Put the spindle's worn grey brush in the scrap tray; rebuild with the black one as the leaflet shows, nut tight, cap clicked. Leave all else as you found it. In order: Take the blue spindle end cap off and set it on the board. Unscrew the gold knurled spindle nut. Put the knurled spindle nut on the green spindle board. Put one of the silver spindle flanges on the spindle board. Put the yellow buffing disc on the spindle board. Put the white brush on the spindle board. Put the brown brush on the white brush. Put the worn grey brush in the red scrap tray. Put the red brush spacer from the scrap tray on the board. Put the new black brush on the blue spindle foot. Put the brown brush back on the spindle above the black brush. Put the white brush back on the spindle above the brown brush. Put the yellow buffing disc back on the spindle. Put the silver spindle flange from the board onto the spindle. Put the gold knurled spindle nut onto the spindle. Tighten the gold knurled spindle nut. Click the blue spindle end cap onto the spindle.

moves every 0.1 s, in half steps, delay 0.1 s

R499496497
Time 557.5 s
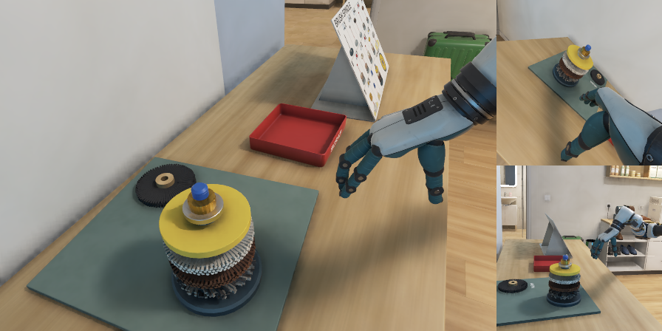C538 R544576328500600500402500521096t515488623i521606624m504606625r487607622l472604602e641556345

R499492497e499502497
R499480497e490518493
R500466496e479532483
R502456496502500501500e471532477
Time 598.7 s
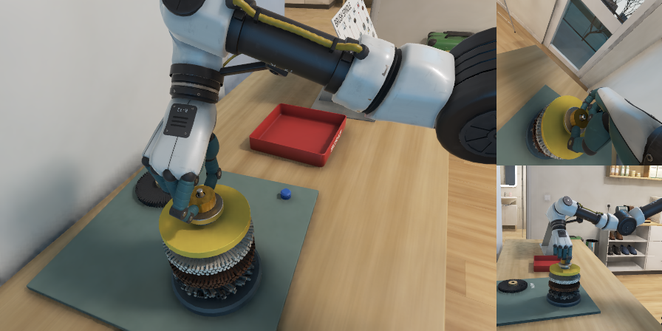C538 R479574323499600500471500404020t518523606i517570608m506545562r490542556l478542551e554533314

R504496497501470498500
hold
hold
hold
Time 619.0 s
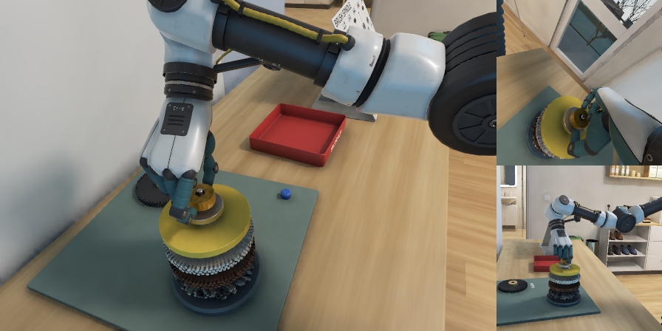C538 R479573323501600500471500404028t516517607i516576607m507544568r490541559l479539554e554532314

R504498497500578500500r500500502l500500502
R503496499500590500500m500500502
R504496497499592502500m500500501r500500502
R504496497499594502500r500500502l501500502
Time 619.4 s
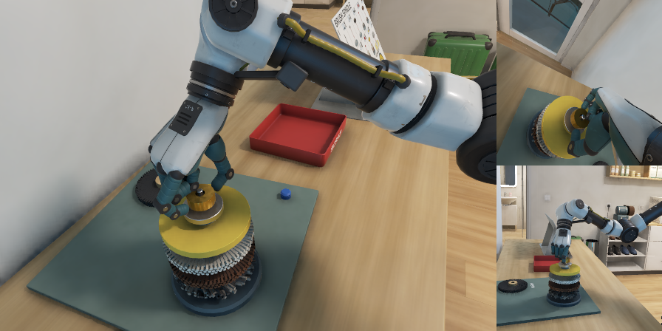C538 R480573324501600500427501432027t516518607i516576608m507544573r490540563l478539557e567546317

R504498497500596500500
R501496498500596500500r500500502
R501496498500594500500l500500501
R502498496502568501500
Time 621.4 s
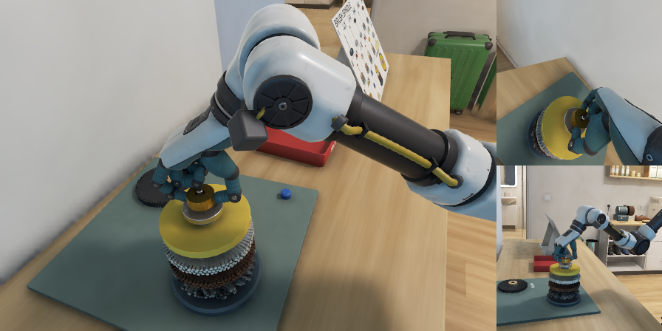C538 R480573324501600500400501506020t517522606i517570607m507544572r491540564l478539558e574558306

R501494498500402500500t500505499i501494498m500500497r500500497l501501498
R502494496499402502500t500506499i501493498m500500497l501500498
R502494496497404501500t499506498i501492497m500500497r499500497l500500498
R502492496498406499500t500509497i502489497m500500497r499500497l500500498
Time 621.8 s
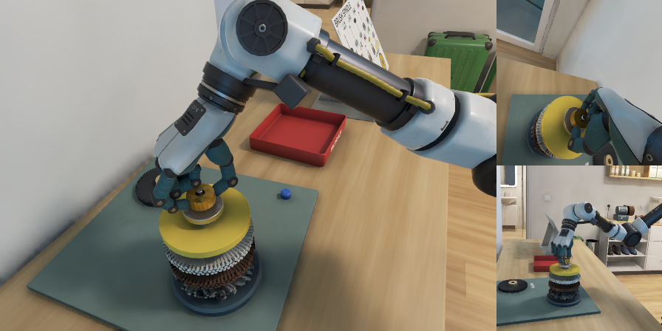C538 R480573324500600501419501441019t517522606i517570607m507544568r491540561l479540555e570550316

R502492496500410500500m500500497l500500498
R502492496499426502500m500500497r500501498l500501498
R502494496499442502500r500501498l500501498
R504494497500452500500
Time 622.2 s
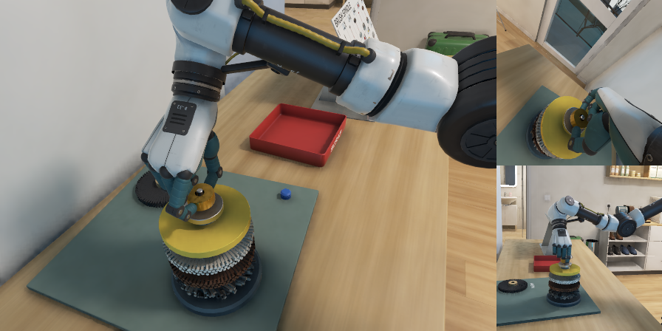C538 R479573323500600500465500406019t517523606i517570608m507544564r490540558l479540553e557536315

R504494497500456500500m500501499r500501499l500501499
R504492497500466500500
hold
R504492497m500501499r500501499
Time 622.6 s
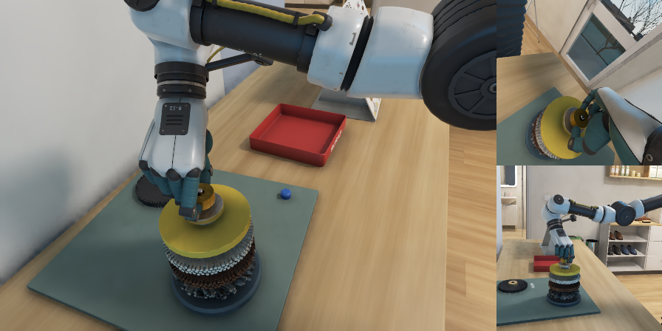C538 R479573323500600499491499400019t518523607i517570608m507545563r490541557l478541551e548522311

hold
hold
hold
R504480495
R504466497
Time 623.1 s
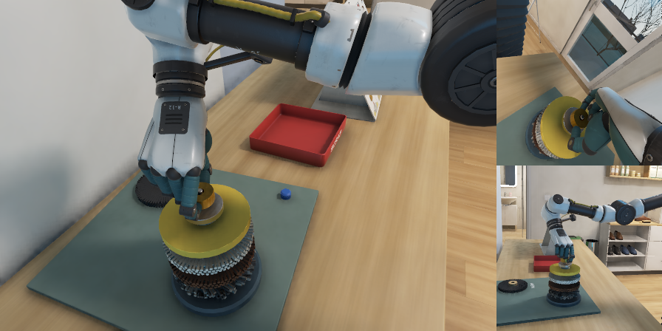C538 R479572323500600500491500400020t518523607i517570608m507545562r490542556l478542551e547521311

R504452502
R505450509500502500500
R503462521500514500500
R503480532500526500500
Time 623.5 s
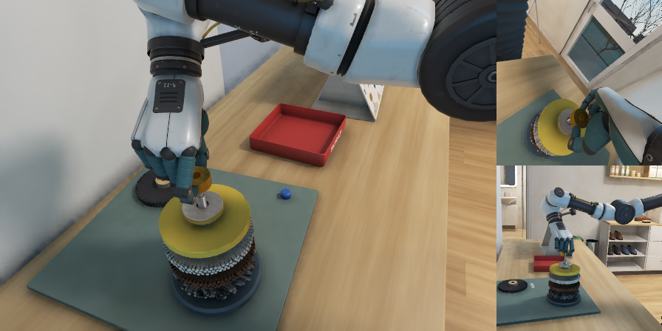C538 R479565324500600500491500400020t518523607i517570608m507545562r490542556l478542551e547520312

R501494545500534500500
R499500555500538500500
R500502557500540500500
R502504556500540500500
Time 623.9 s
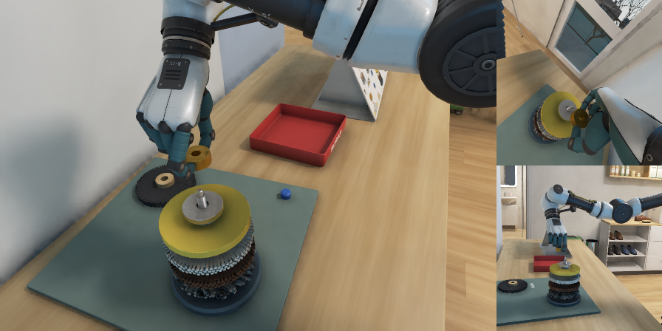C538 R478563334500600500469500405020t518523607i517570608m507545562r490542556l478542551e550520317

R507512550502538501500
R512516545502538501500
R518524537502538501500
R521528530500536500500
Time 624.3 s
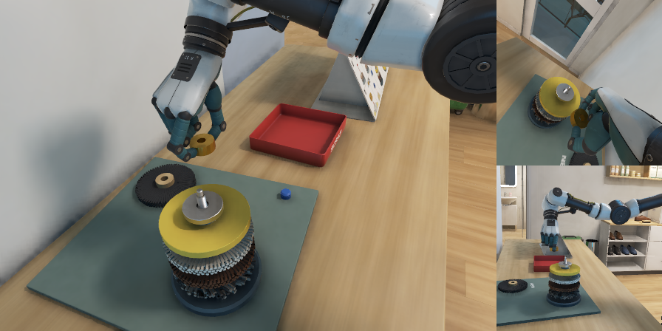C538 R479566345501600500444500417020t518523607i517570608m507545562r490542556l478542551e555524323

R524530520500536500500
R524526514502538501500
R526528510502538501500
R526530506499538502500
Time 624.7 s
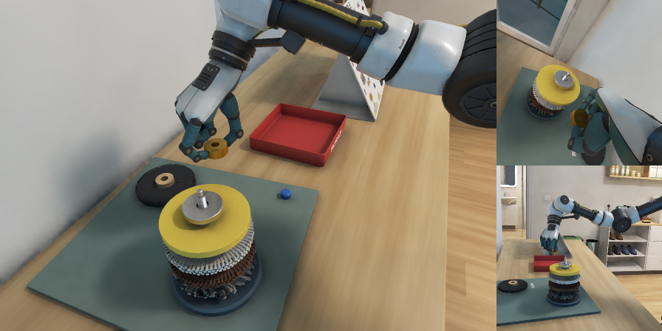C538 R483573351501600500424501435020t518523607i517570608m507545562r490542556l478542551e567535328

R527534504499538502500
R530538503500540500500
R533542500500540500500
R536542499500538500500
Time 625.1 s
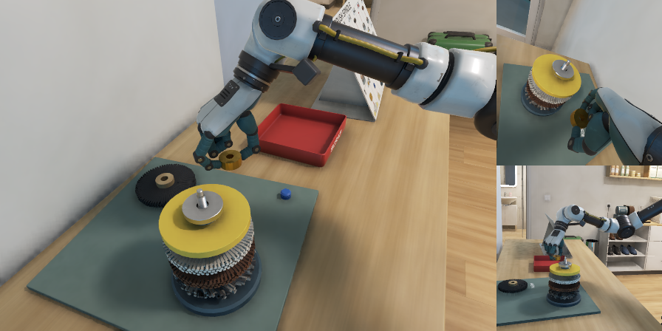C538 R488581352501600500409500459020t518523607i517570608m507545562r490542556l478542551e581544332

R537542497500538500500
R537544496500538500500
R537546496502538501500
R537546496502538501500
